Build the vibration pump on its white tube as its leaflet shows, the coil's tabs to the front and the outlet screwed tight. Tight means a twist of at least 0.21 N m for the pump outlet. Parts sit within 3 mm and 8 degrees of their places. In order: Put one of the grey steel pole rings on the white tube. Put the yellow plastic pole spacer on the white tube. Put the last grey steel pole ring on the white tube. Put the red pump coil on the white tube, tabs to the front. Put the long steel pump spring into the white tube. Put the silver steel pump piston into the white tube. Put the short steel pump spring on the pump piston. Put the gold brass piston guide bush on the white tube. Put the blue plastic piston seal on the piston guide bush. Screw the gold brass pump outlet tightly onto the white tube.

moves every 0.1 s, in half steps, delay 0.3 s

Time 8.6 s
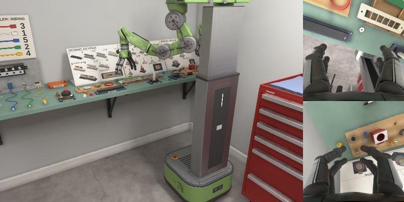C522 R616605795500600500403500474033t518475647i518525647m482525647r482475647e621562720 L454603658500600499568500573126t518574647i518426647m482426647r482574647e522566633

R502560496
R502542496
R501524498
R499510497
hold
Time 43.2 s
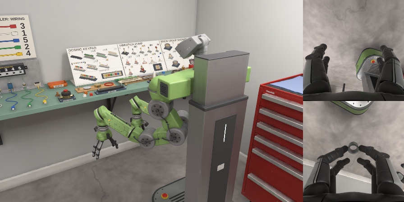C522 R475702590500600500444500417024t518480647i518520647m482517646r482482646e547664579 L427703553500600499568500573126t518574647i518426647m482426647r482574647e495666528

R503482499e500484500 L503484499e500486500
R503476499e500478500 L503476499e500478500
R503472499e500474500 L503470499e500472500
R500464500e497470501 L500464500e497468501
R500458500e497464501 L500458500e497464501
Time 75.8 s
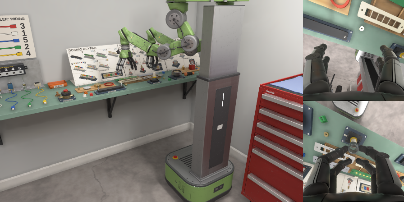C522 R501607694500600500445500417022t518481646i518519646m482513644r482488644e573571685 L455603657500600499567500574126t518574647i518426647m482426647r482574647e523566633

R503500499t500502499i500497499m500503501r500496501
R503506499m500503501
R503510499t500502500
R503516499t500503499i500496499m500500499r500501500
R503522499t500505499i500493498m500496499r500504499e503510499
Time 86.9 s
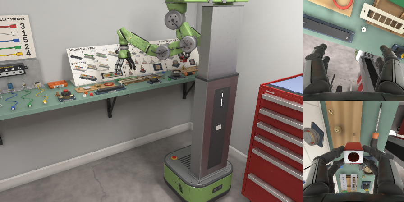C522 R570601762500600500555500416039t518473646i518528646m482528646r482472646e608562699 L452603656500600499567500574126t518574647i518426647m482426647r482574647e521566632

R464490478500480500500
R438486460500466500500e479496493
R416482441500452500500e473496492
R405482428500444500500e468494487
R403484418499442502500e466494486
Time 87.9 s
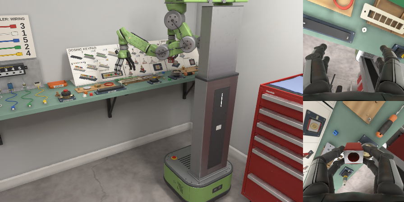C522 R537597736500600500596500471039t518473646i518528646m482528646r482472646e597560694 L452603656500600499567500574126t518574647i518426647m482426647r482574647e521566632

R427496395499444502500
R427496395499444502500
R431498399499446502500
R441504411499454502500
R452512429499464502500
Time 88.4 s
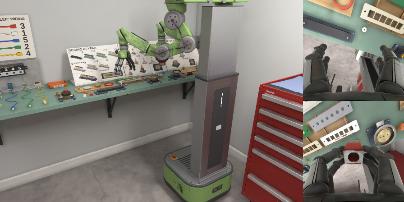C522 R518596710501600501598499519039t518473646i518528646m482528646r482472646e589558688 L452603656500600499567500574126t518574647i518426647m482426647r482574647e521566632

R471518457498476504500
R490522481498488504500
R498514495m500480494r500520494
hold
R503496499
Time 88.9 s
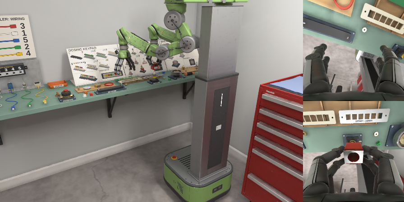C522 R505600692500600500586499551039t518473646i518528646m482528646r482472646e579557682 L452603656500600499567500574126t518574647i518426647m482426647r482574647e521566632

hold
hold
hold
R504496500
hold
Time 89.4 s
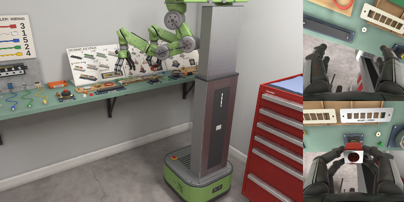C522 R504601691500600500586500551039t518473646i518528646m482528646r482472646e579559682 L452603656500600499567500574126t518574647i518426647m482426647r482574647e521566632

hold
R504498500
hold
hold
hold
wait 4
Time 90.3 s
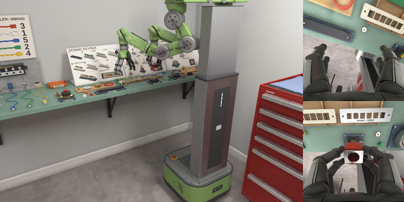C522 R505601692500600500586500551039t518473646i518528646m482528646r482472646e579559682 L452603656500600499567500574126t518574647i518426647m482426647r482574647e521566632

R501508498
R501520498
R501526498
R503526499
R504520497
R504516497
R503522499
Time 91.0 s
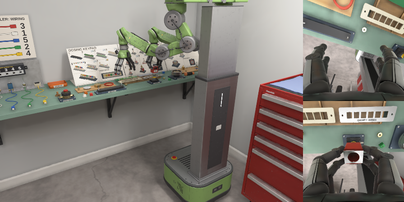C522 R504607692500600500586500551039t518473646i518528646m482528646r482472646e579562682 L452603656500600499567500574126t518574647i518426647m482426647r482574647e521566632

R503530499
R503538499
R503540499
R504534500
R503522499t500510498i500485496m500485496r500515496
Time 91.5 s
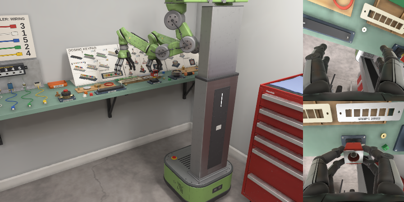C522 R504614691500600500586500551039t518473646i518528646m482528646r482472646e580566682 L452603656500600499567500574126t518574647i518426647m482426647r482574647e521566632

R503510499t500503499i500495499m500495499r500505499
Rt500499500i500501500m500501500r500499500
Rt500499500i500501500m500501500r500499500
Rt500499500i500502500m500502500r500499500
Rt500498500i500502500m500502500r500498500
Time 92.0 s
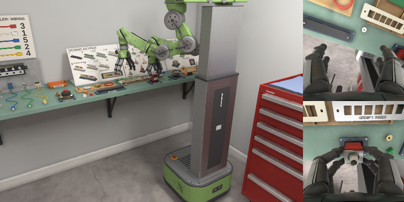C522 R504621691500600500586500551042t518471646i518529646m482529646r482471646e581570682 L452603656500600499567500574126t518574647i518426647m482426647r482574647e521566632

Rt500496500i500504500m500504500r500496500
Rt500496500r500496500
Ri500503500
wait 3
R503478499
R504456502
R507438508500506500500
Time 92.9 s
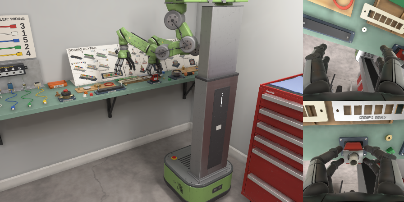C522 R504621691500600500586500551052t518466646i518534646m482534646r482466646e581570682 L452603656500600499567500574126t518574647i518426647m482426647r482574647e521566632

R515432522500516500500t500503500i500497500m500498500r500502500
R532454554500538500500t500508500i500492500m500492500r500508500
R550484588501562498500t500512500i500488500m500489500r500512500
R561498606501574498500t500512500i500488500m500489500r500512500
R563498611500578500500t500504500i500496500m500496500r500504500
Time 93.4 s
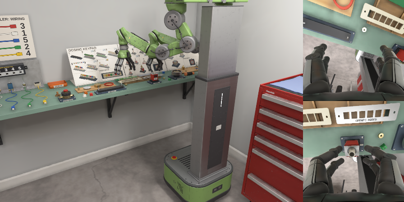C522 R506609694499600500589501547051t518466646i518534646m482533646r482466646e581564682 L452603656500600499567500574126t518574647i518426647m482426647r482574647e521566632

R563498611500578500500t500508498i500488497m500488497r500512497
R563500611501578498500t500502500i500498500m500499500r500502500
R563500611501578498500t500503501i500497501m500497501r500503501
R562500608501578498500t500507498i500490497m500490497r500510497
R563500607501578498500t500519492i500473488m500473488r500527488e512496541
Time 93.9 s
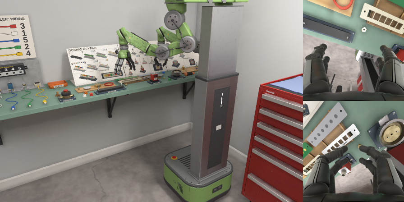C522 R520607721499600500599501483025t518480646i518521646m482521646r482479646e589567691 L452603656500600499567500574126t518574647i518426647m482426647r482574647e520566632

R565500608500578500500t500502499i500497499m500498499r500503499e512490545
R567500604500578500500t500492503i500510504m500509504r500490504e513492543
R568500598503576499500m500511505
R571500593503576499500
R573502587503576499500
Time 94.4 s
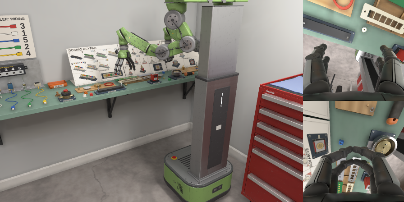C522 R536607751499600499561500421000t518492643i518505641m482507642r482494642e592567702 L452603656500600500567500574126t518574647i518426647m482426647r482574647e521566632

R576504582500576500500
R579506577500576500500
R586508569503576499500
R591508558503576499500
R598512541500578500500
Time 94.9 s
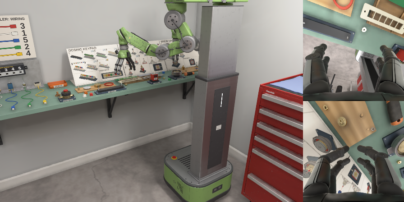C522 R555608776499600499493499400019t518482646i518517646m482517646r482483646e597567715 L452603656500600500567500574126t518574647i518426647m482426647r482574647e521566632

R606516530500578500500
R609518520501574498500
R608522515501572498500
R590532510501560498500
R567540507501544498500
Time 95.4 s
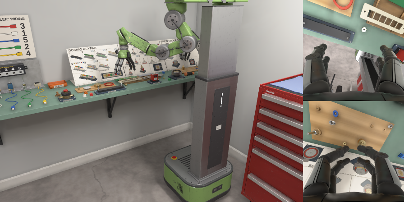C522 R581612791499600500428499431019t518482647i518517646m482517646r482483646e606571721 L452603656500600499567500574126t518574647i518426647m482426647r482574647e521566632

R538538505500526500500
R515530501500512500500
R504516500
hold
hold
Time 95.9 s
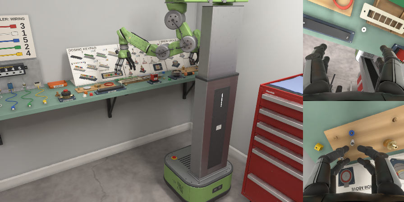C522 R602621794499600500404499473019t518482647i518517646m482517646r482483646e614578721 L452603656500600499567500574126t518574647i518426647m482426647r482574647e521566632

hold
hold
R499498497
hold
hold
hold
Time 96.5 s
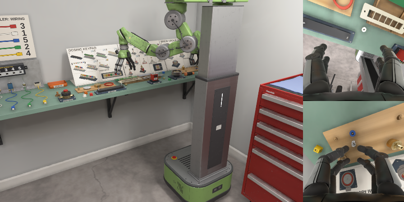C522 R602623795499600500403500474019t518482647i518517646m482517646r482483646e615579721 L452603656500600499567500574126t518574647i518426647m482426647r482574647e521566632

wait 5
R501506494
R502512492
R503518495
R502520496
R501518498
R501512498t500503500i500498500m500497500r500502500
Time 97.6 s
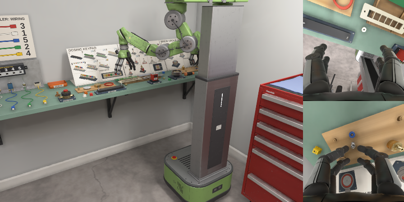C522 R602624794500600500403500474019t518482647i518517646m482517646r482483646e615580720 L452603656500600499567500574126t518574647i518426647m482426647r482574647e521566632

Rt500505500i500495500m500495500r500504500
Rt500505500
Rt500501500i500499500m500499500r500501500
Rt500503498i500495498m500495498r500505498
hold
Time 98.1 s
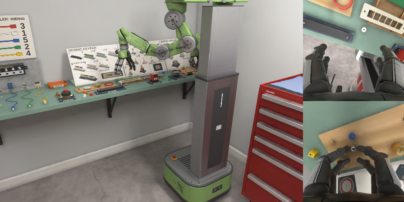C522 R602628794499600500403500474013t518486647i518515647m482514647r482485646e615582719 L452603656500600499567500574126t518574647i518426647m482426647r482574647e521566632

Rt500504499
R501488498r500502500
R501472498
R501444498
R495420497
